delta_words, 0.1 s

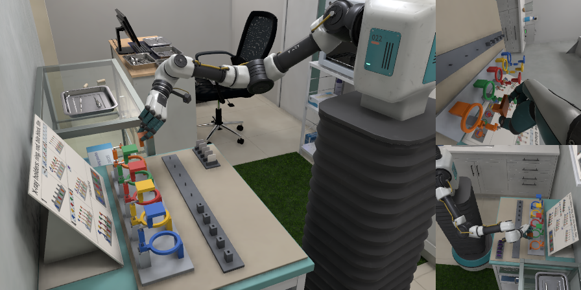R -238 512 1015, -63 72 -30, 40 -3 -92, 20, tips 15 22 124, 14 70 125, 7 45 62, -10 43 56, -22 42 51. Base. Camera 686, 0 48 88, 100 1 0

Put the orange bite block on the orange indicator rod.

R left 49 up 22 near 2 tipaway 0 close 15t500516497i503486497m500499501r500499500l500500500 B500500500
